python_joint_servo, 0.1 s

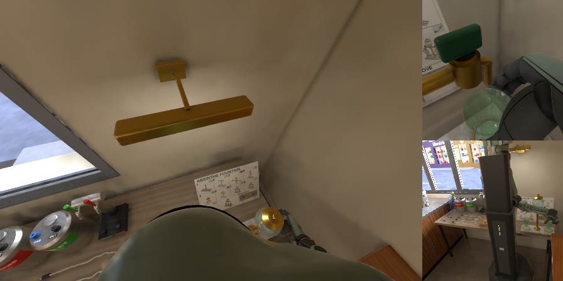R joints 105 10 75 43 -88 -42, 145 -422 126, 38 41 -83, 61 -78 -11, 78, tips 20 8 149, 31 104 150, 8 105 150, -13 49 80. Torso joints 826. Base. Head -18 50. Camera 103 -24 1042, 61 -20 -77, -31 -95 0
arm.servo_j([1.825, 0.172, 1.307, 0.759, -1.533, -0.741])
arm.gripper.move(0.078)
arm.move_thumb(0.020, 0.008, 0.149)
arm.move_index(0.031, 0.104, 0.150)
arm.move_middle(0.008, 0.105, 0.150)
arm.move_ring(-0.013, 0.049, 0.080)
torso.move(0.826)
base.move(0.000, 0.000, 0.000)
head.move(-0.316, 0.872)

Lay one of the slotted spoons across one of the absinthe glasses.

arm.servo_j([1.830, 0.180, 1.314, 0.758, -1.548, -0.735])
arm.move_middle(0.008, 0.104, 0.150)
head.move(-0.317, 0.874)
